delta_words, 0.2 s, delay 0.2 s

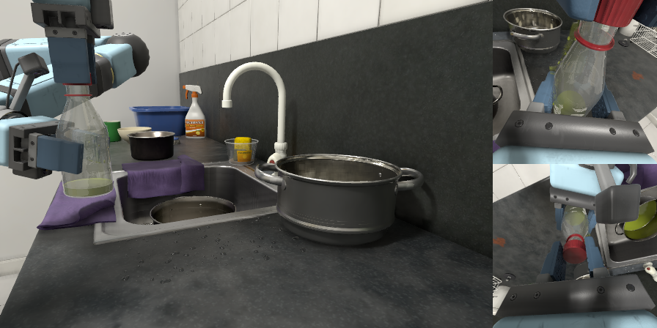R -215 -22 417, 0 100 0, -26 0 96, 32. L -213 79 417, 98 19 -11, -11 0 -99, 52. Camera 395, 0 22 98, 100 0 0

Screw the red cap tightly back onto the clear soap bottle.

R down 3 close 8 L right 0 close 5
